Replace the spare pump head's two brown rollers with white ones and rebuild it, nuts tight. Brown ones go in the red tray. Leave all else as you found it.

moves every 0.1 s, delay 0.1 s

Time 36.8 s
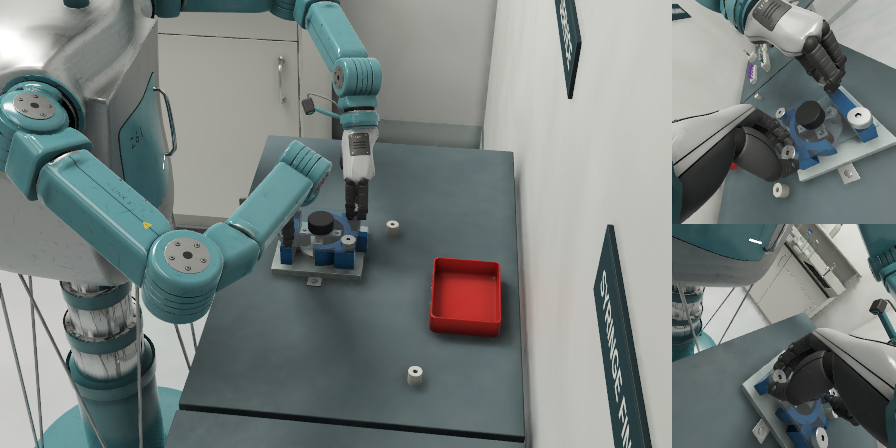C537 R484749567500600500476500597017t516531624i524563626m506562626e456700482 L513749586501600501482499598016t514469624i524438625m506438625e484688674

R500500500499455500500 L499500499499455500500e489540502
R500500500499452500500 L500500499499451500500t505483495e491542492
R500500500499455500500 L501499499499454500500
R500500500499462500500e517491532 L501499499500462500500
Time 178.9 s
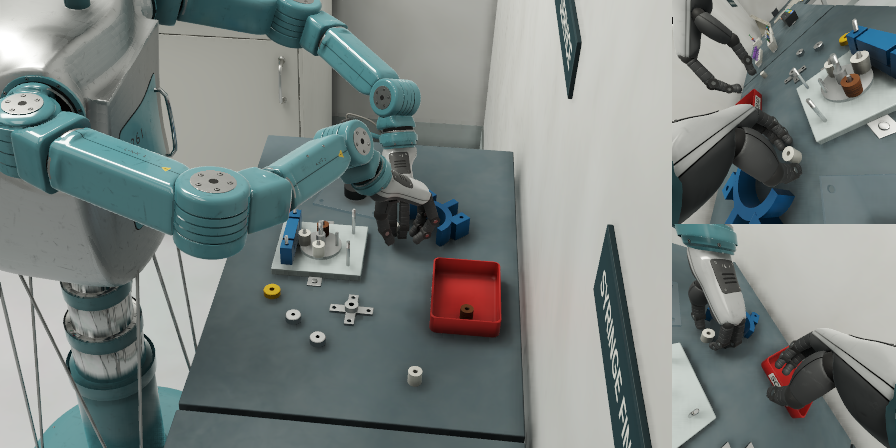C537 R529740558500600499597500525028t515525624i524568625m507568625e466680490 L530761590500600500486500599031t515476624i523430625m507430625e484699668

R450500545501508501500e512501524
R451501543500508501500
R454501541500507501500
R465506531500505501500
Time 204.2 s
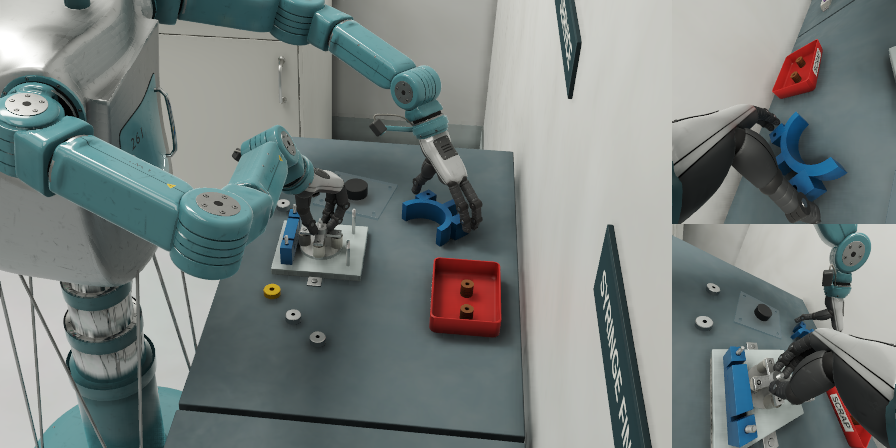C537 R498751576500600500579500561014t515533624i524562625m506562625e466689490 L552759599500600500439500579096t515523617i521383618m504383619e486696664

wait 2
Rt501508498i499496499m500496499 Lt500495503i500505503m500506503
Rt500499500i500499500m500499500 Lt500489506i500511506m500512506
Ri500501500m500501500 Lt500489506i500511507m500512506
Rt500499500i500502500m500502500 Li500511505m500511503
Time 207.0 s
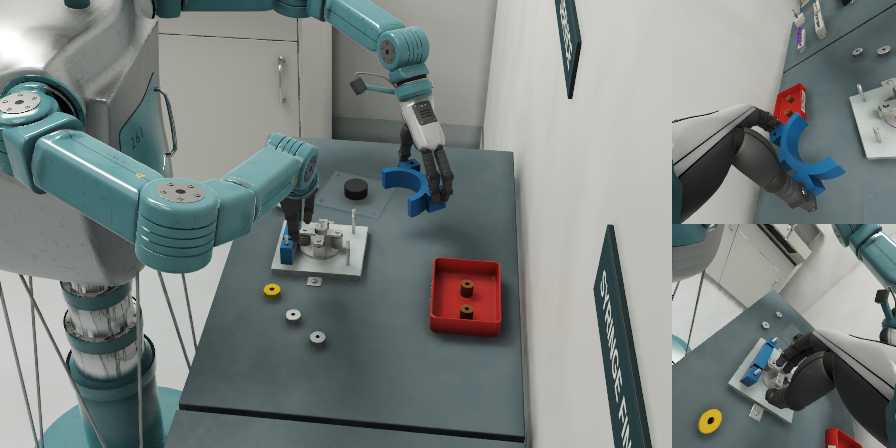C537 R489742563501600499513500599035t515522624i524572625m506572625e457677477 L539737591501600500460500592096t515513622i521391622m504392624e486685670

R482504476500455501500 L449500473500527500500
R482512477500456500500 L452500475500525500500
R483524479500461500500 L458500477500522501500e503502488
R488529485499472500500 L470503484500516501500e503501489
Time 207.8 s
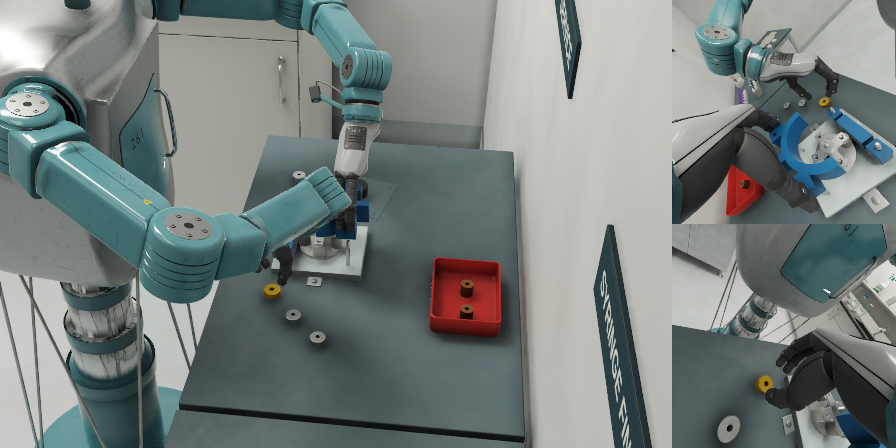C537 R479754549500600500431500573035t515522624i524572625m506572625e458689479 L510739575500600500512500599096t515514622i521391623m504392624e487688664

hold
hold
R500509499 L501500501500500501500
R499517499 L501499501499500503500
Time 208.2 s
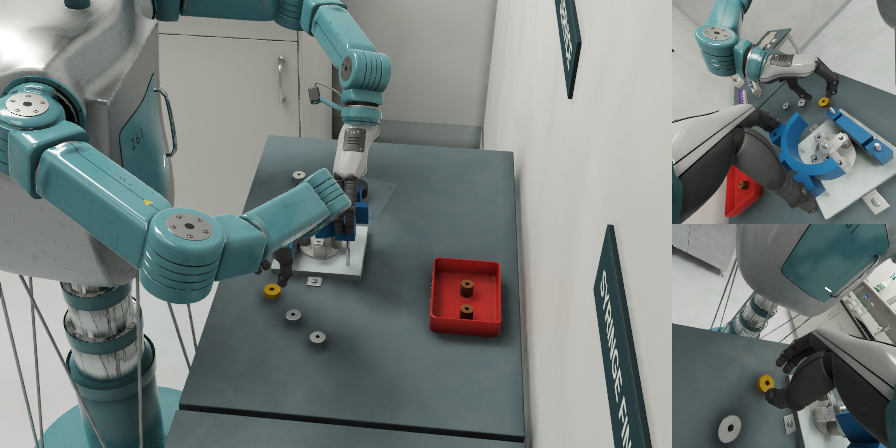C537 R479755549500600500432500573035t515522624i524572625m506572625e458689479 L509740575500600500512500599096t515514622i521392623m504392624e487689664

R499521499 L502499501499500504500
R500518500 L502500501499500505500
R500511500 L501500501499500504500
L501500501499500503500
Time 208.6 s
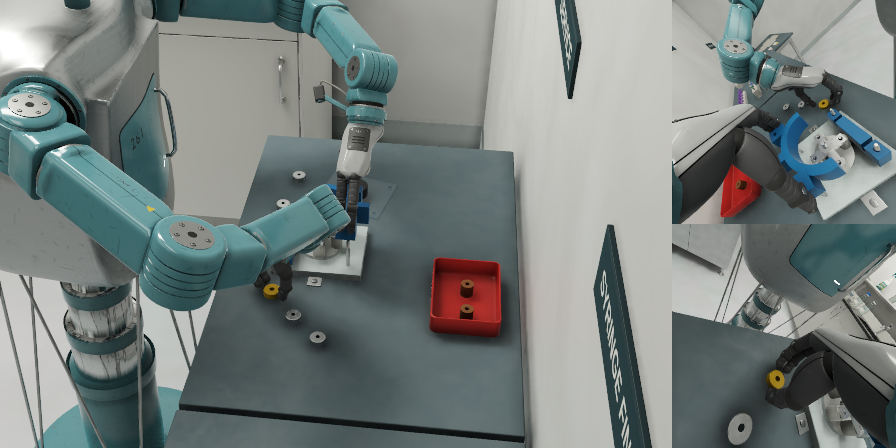C537 R479762549500600500432500573035t515522624i524572625m506572625e458693480 L510740576495600499512502599096t514514622i521392623m504392624e487690664

L501501501
L501503501
L500506500
L500509500
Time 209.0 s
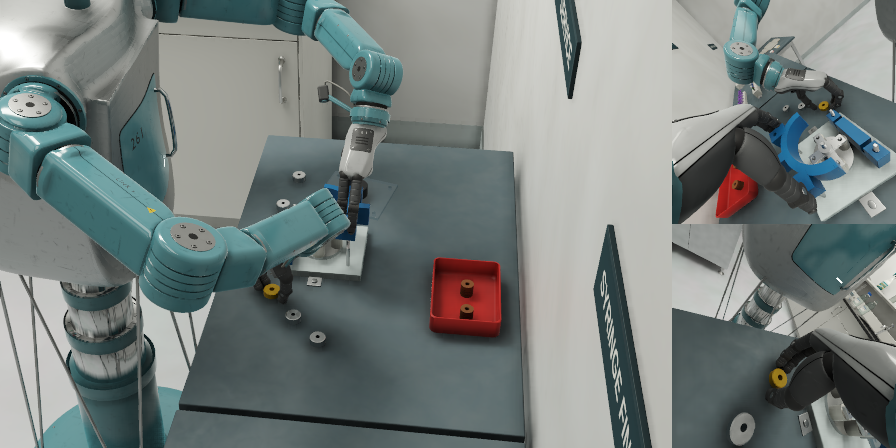C537 R479763549500600500432500573035t515522624i524572625m506572625e458693480 L510740576492600498512503599096t514514622i521392623m504392624e487691664

L500510500
L501513501
L501516502
L501518502
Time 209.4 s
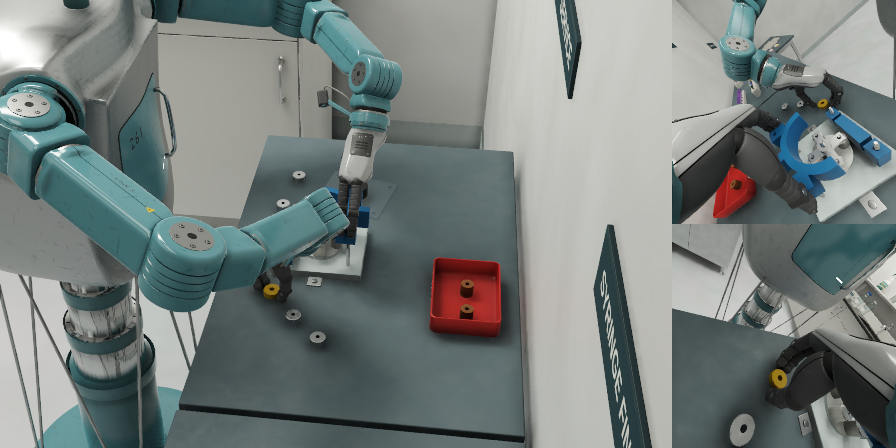C537 R478763549500600500432500573035t515522624i524572625m506572625e458693480 L510743576492600498512503599096t515515622i521391622m504392624e487692663

hold
Lt501480504i499511503m500505501
hold
hold
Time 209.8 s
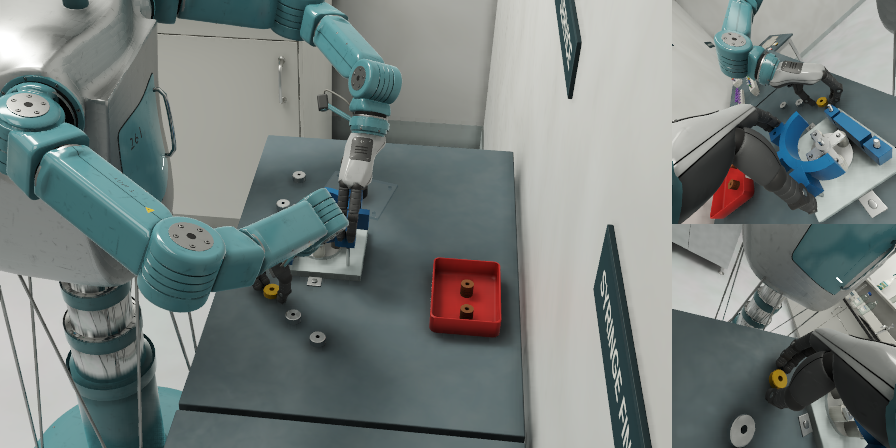C537 R478763549500600500432500573035t515522624i524572625m506572625e458693480 L510744575493600499512502599096t515514622i521390622m504392624e487693662

hold
L500512503
hold
R502500500
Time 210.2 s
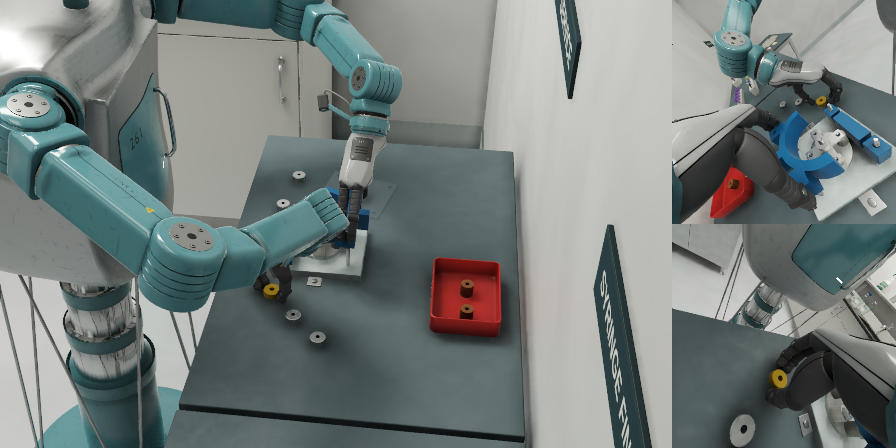C537 R478763549500600500432500573035t515522624i524572625m506572625e458693480 L510744575493600500512501599096t515512622i522389622m504391624e487693662

Re502497501
hold
hold
hold
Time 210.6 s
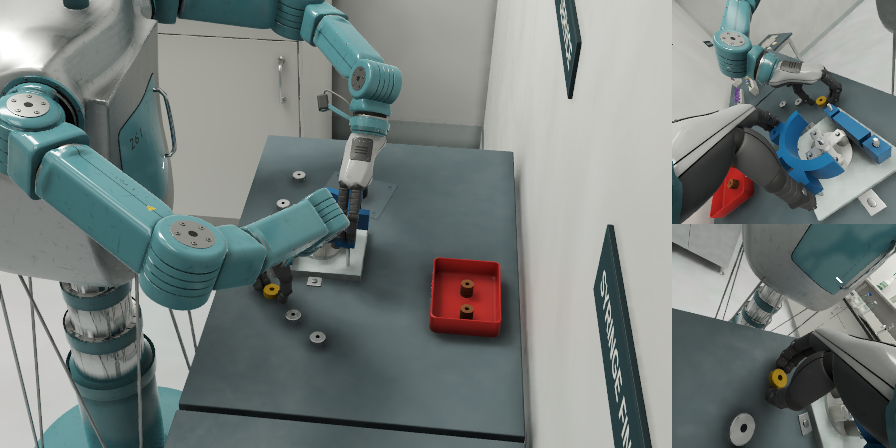C537 R479763549500600500432500573035t515522624i524572625m506572625e458693480 L510744575493600500512501599096t515512622i522389622m504391624e487693662

L500506503
L500500503
L501495502
L500491502
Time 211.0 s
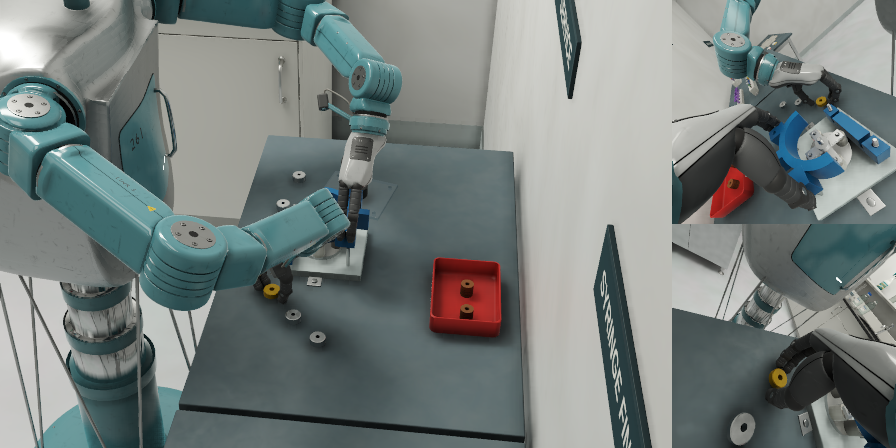C537 R479763549500600500432500573035t515522624i524572625m506572625e458693480 L510744576493600500512501599096t515512622i521389621m504390624e487693663

L500491501
hold
hold
hold
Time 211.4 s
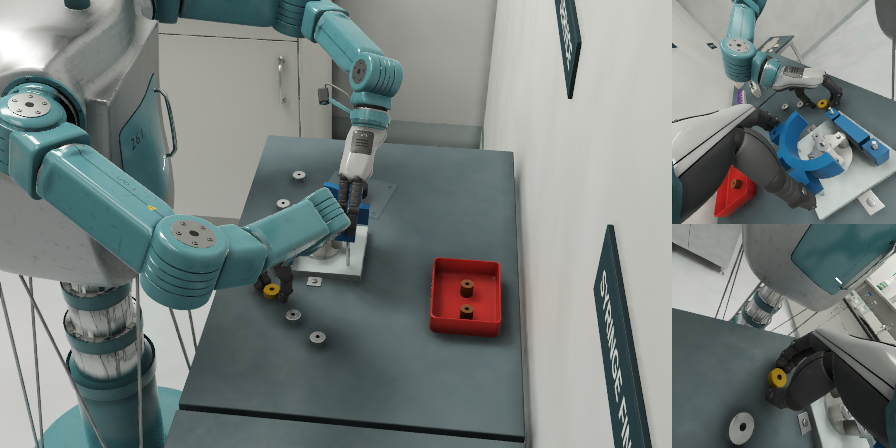C537 R479763549500600500432500573035t515522624i524572625m506572625e458692480 L510741576492600498512503599096t515512622i521389621m504390624e487692663

hold
L500499501498500500500
L500499501497500500500
L499500501496499500500
L499500501496499500500
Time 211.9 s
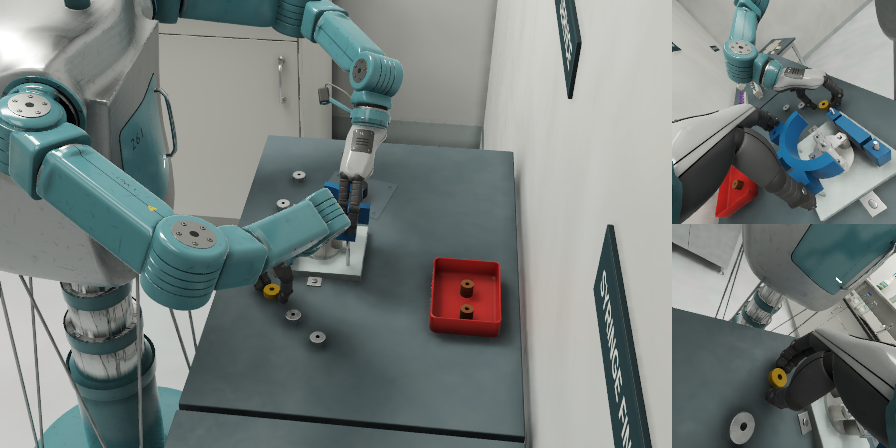C537 R479763549500600500432500573035t515522624i524572625m506572625e458692480 L510741576492600496512505599096t515512622i521389621m504390624e486693665

L499500501496500500500
L500500500497500500500e499500504
L500501500
L500502500499500500500
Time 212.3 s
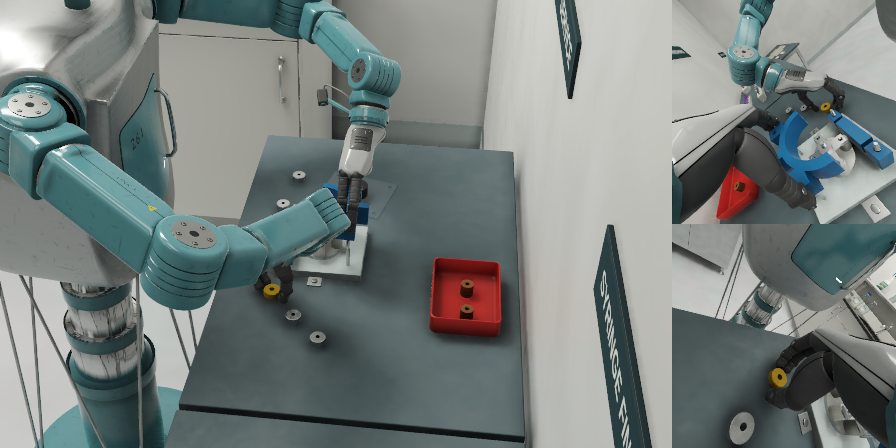C537 R479763549500600500432500573035t515522624i524572625m506572625e458693480 L510741576492599490511510599096t515512622i521389621m504390624e485694667

L499505500
L500508500
L500511500
L500511500
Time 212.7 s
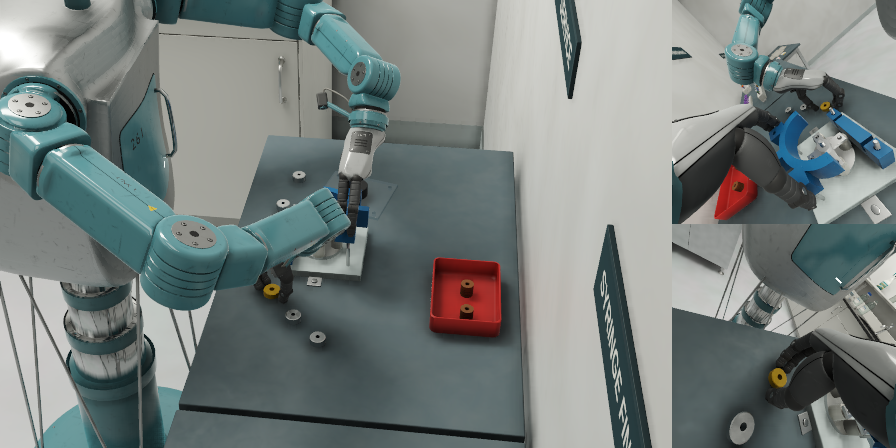C537 R479763549500600500432500573035t515522624i524572625m506572625e458693480 L510743576492599490511511599096t515512622i521389621m504390624e485695667

L500510500t499483504i500513504
L500509500
L500506500
hold
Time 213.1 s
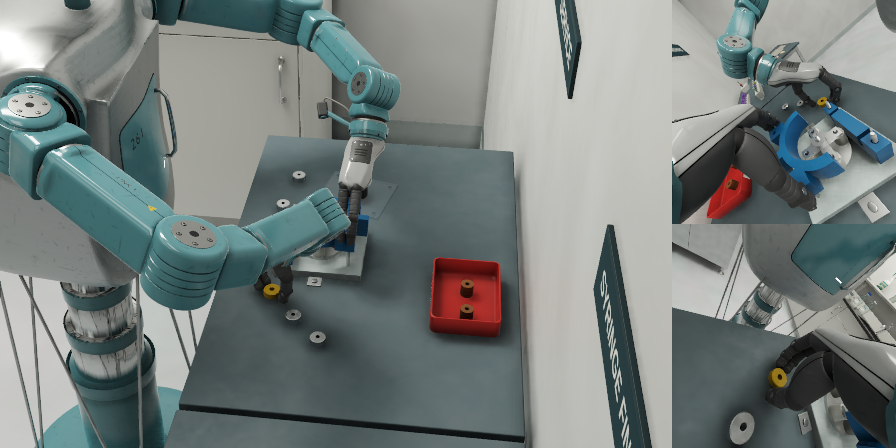C537 R479763549500600500432500573035t515522624i524572625m506572625e458693480 L510748576492599490511511599096t515513623i521389621m504390624e485698667

hold
hold
L500501500501500499500
L500502500502500498500
L500504499502500497500
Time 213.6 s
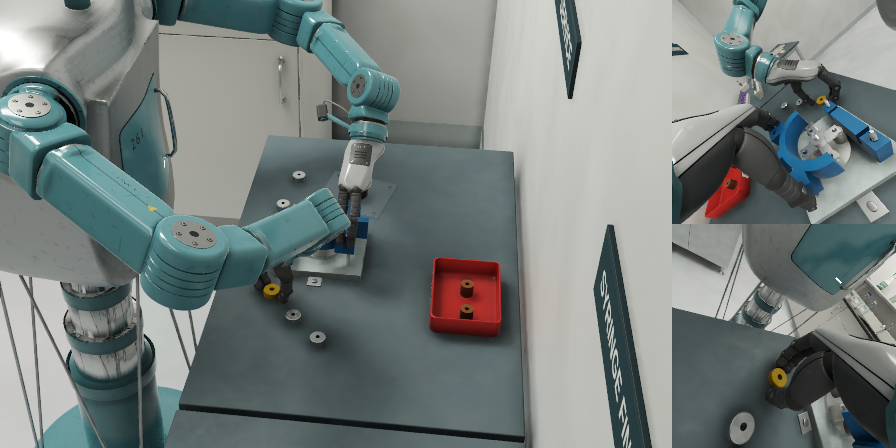C537 R479763549500600500432500573035t515522624i524572625m506572625e458693480 L510749576493599490511511599096t515513623i522389621m504390624e485698667

L499506499502500497500
L499512500502500498500
L500517500
L500515500
